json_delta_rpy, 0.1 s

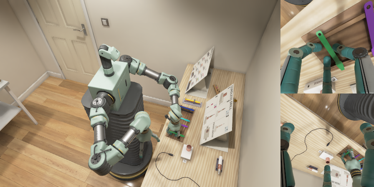R 343 -303 1066, 0 0 -100, 0 100 0, 142, tips 0 -82 147, 71 41 147, -71 41 147. L 477 -43 825, 0 0 -100, 14 99 0, 27, tips 0 22 147, 19 -11 146, -19 -11 146. Base. Camera 560 -822 2101, -26 63 -73, 95 30 -8

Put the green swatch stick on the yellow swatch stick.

{}
